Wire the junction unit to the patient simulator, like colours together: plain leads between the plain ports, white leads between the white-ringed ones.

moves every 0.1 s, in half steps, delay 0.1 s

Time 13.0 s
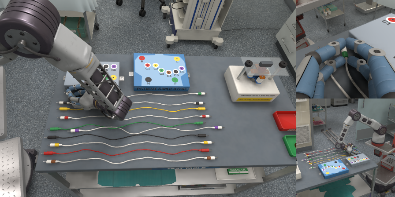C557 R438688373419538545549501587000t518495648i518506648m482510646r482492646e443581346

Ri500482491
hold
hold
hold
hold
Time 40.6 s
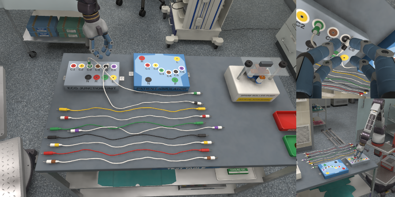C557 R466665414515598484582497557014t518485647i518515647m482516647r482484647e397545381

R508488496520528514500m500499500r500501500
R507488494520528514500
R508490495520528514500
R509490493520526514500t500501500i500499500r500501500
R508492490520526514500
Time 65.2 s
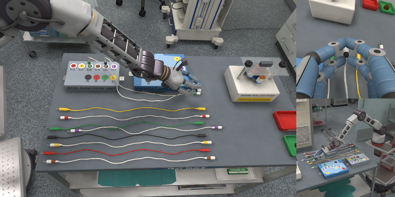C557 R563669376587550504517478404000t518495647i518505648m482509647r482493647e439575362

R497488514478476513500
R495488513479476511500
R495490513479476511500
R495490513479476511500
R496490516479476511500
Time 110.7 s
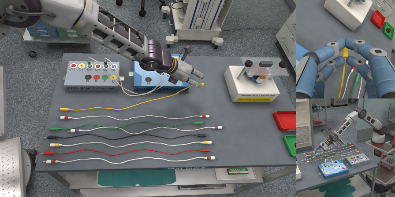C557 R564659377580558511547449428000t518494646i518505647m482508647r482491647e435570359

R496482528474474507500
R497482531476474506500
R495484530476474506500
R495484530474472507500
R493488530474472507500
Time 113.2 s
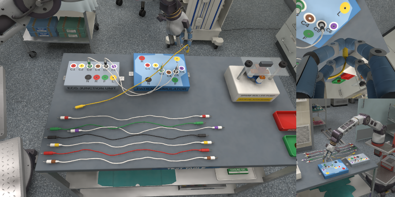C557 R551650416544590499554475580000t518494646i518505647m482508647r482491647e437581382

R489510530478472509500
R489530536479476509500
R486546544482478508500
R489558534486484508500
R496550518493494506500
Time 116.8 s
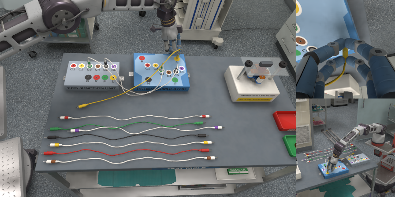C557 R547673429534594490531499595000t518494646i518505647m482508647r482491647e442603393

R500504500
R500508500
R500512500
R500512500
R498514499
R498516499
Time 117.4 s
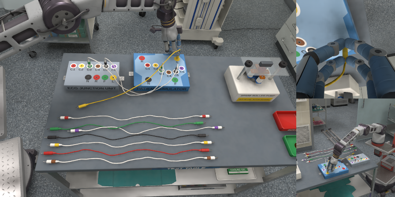C557 R547674429534593490531499595000t518494646i518505647m482507647r482491647e442603393

R500518500
R500520500
R498520499501500503500
R498522499
R500524500
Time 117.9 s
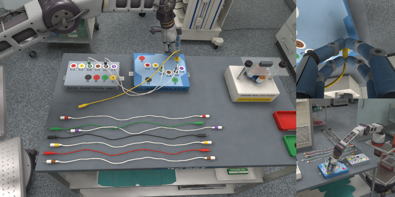C557 R547675429535593491531498595000t518494646i518505647m482507647r482491646e442603393

Rt500508496i500488494m500486494r500513495
Rt500506498i500491496m500490496r500510497
Rr500510497
hold
R502502501500500500500
hold
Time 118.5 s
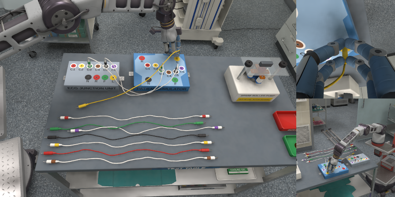C557 R547675429535593490531498595000t518494647i518505647m482507647r482491646e442603393

Rt500507497m500489496r500511496
Rt500508496i500489495m500488495r500513495
Ri500488494m500487494r500514494
R500500500500500500500t500509495i500486493m500486493r500515493
Rm500485493r500516493
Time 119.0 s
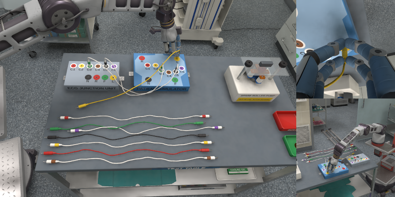C557 R547675429536593490531498595000t518494646i518505647m482507647r482490647e442603393

Rt500509496
Rr500515494
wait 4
Rm500486494
Rt500504498i500493496m500492496r500509496
Rt500495500i500504499m500503499r500499499
Rt500490500i500511500m500510500r500493500
Rt500490500i500511501m500510500r500493500
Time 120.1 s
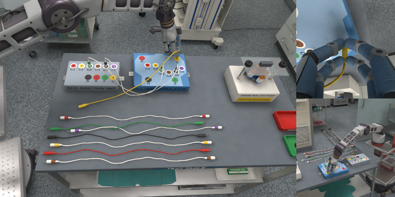C557 R547675429536593490531498595000t518491646i518507646m482509646r482489646e442602393

Rt500494500r500494500
Ri500504500r500497500
Rm500501500r500499500
R496496500499500502500
R485482501500498504500
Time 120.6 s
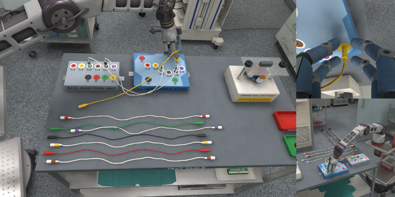C557 R547675429535593490531499595018t518483646i518517646m482517647r482483646e442602393

R470462502500496506500
R455438496497490508500
R444426490493486512500
R435428474489486517500
R427446460487486523500
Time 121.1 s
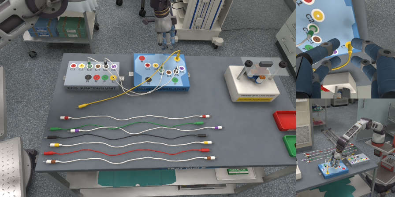C557 R536661428529595489523504597018t518483646i518517646m482517647r482483646e436588391

R424462446487486529500
R422480439486486531500
R421490437486486531500
R420494438487486534500
R423498437489488536500
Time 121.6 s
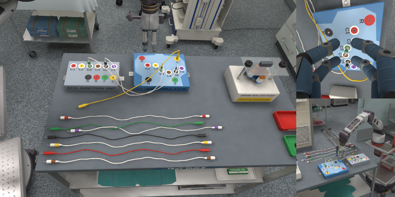C557 R514653412506598480506520598018t518483646i518517646m482517647r482483646e428572385

R425500438491488535500
R427500439491490535500
R429502439493490536500
R429504439495490537500
R430504442497492537500
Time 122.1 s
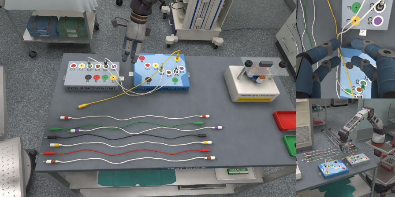C557 R493653395477593471488527596018t518483646i518517646m482517647r482483646e425565379

R434506443497494537500
R437510445497494537500
R440516450499494538500
R443520451501496537500
R448524455501498537500
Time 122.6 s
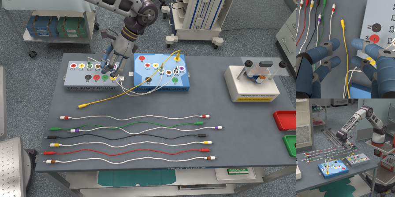C557 R475656380449580467473522594018t518483646i518517646m482517647r482483646e426563373

R451528459501498537500
R456534462503498537500
R460538464504500536500
R465546468504502536500
R468554471504502536500
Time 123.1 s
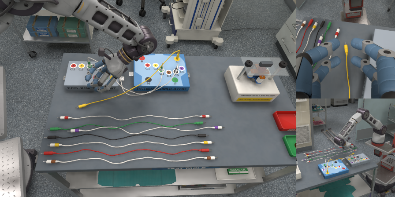C557 R462664369425559468467509594018t518483646i518517646m482517647r482483646e433570369

R470572476502502535500
R473580481502502530500
R481570487499502521500
R489548494498500510500
R496526499499500504500
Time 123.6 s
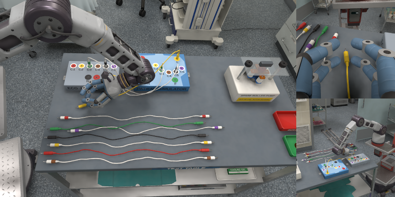C557 R454682363412537470468499595018t518483646i518517646m482517647r482483646e445589368

hold
hold
hold
R497500501t500502500i500498500m500497500r500503500
R494502504501502498500t500503499i500495498m500495498r500505498
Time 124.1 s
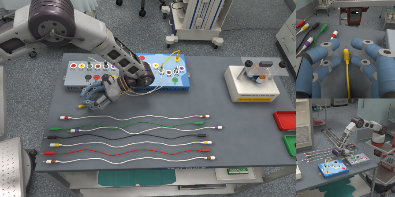C557 R454684363412536470468499595018t518483646i518517646m482517647r482483646e447592368

R492504505500504496500t500501500i500499500m500499500r500501500
R492506504t500501500i500499500m500498500r500501500
R496508500t500504499i500495499m500494499r500505499
R500510500t500500501i500500501m500499500r500500501
R500510500t500503499i500495498m500495498r500505498
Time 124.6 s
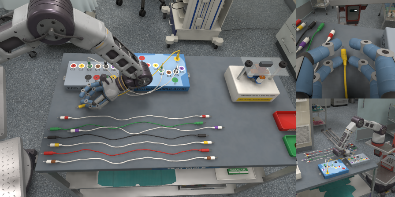C557 R453686364412538472469500595009t518487646i518512645m482511646r482488645e446591368

R500512500t500498501i500502501m500503501r500498501
R500512500i500502501
R502510501
R500500500
Rm500503501r500498501
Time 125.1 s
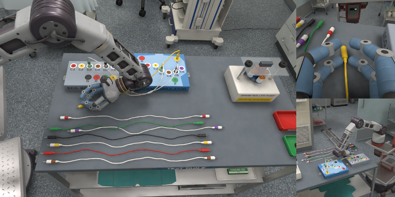C557 R453688364412537472469500595012t518486647i518514647m482512646r482487646e447593369

Rm500503501r500498501
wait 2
Rr500498500
Rt500501500r500499500
Rt500504500i500496500m500497500r500504500
Rt500505500i500495500m500495500
R500502500t500505500i500495500r500505500
Rt500505500i500495500m500495500r500505500
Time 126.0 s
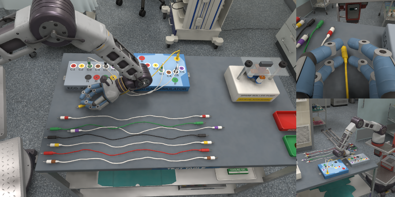C557 R453688364412538472469500595005t518490647i518511647m482512647r482489647e447593369

Rt500505500i500495500m500495500r500505500
Rt500504500i500495500m500494500r500506500
Rt500502499i500496498m500495498r500505498
Rt500505498i500493497m500492497r500508497
Rt500509496i500488494m500486494r500513494
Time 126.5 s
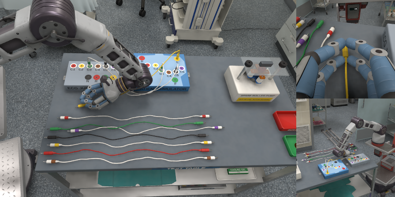C557 R453688364412538472469500595000t518494647i518507647m482510648r482491648e447593369

Rt500511495i500485493m500483492r500517492
hold
hold
hold
R504484501501500496500
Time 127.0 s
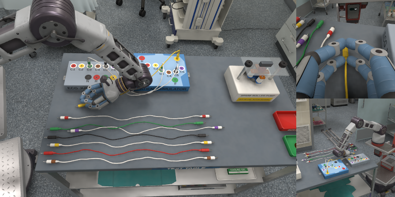C557 R453688364412538472469500595000t518495647i518506647m482509647r482492647e447593369

R507464505501500492500
R507444509495500483500
R507438511488500476500
R502446511483500472500
R502462511481502472500
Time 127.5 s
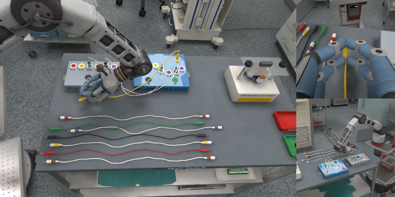C557 R454676366418549469470510595000t518495647i518506647m482509647r482492647e441581369

R500468511479504471500
R499472508479506471500
R499474508481506472500
R499474508481506470500
R497472508482508468500
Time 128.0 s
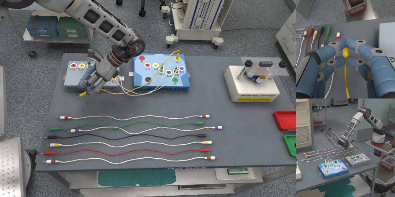C557 R455668368433563462481534592000t518495647i518506647m482509647r482492647e430567371

R497472508484508468500
R498474510486508469500
R498474510486510469500
R499474508487512467500
R498474510488512468500
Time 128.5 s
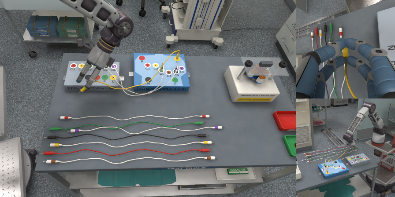C557 R455661371450576457502550586000t518495647i518506647m482509647r482492647e418555372

R500474511490512469500
R502476511493512467500
R505476515494512466500
R506478517495512466500
R509482521497514467500
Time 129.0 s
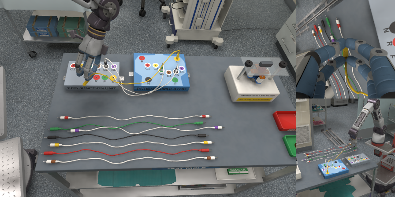C557 R456654374471585456528552581000t518495647i518506647m482509647r482492647e406546371

R512484519499514468500
R515486523499514468500
R516488525502516467500
R518492526504516467500
R519492528503518469500
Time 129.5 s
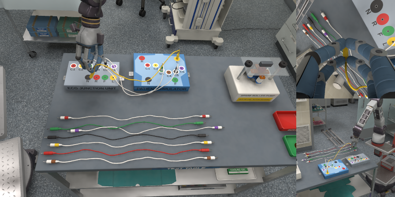C557 R461651381493591459554538575000t518495647i518506647m482509647r482492647e396541370

R521496529505518470500
R522498527507518469500
R522498527509518469500
R525502531510520472500
R527506531512520473500
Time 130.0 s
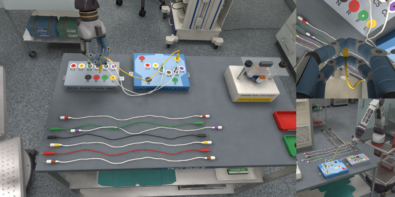C557 R467650389512593464574515565000t518495647i518506647m482509647r482492647e392539371

R527514531513520475500
R530536535511518483500
R531560537506514489500
R523560525501506498500
R508546512497502503500
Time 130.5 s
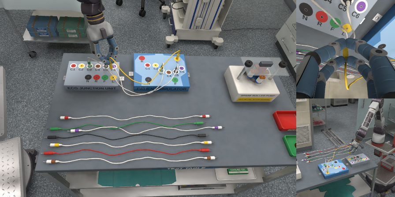C557 R475659398522593470585497553000t518495647i518506647m482508647r482492647e397543376

R503526503499500504500
R500510500
hold
hold
hold
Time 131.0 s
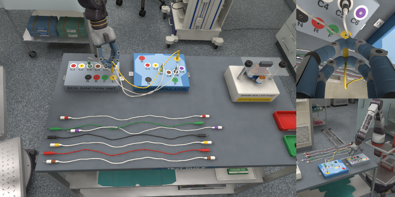C557 R476664399520593469585500553000t518495647i518506647m482508647r482492647e401546379

hold
R496500499
R494500498
R492500497
R492502497501500503500
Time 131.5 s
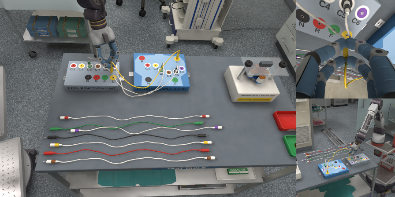C557 R475664399520593469585499553000t518495647i518506647m482508647r482492647e401546379

R493502495
R493502495502500501500
R494504498
R498508499
R500510500
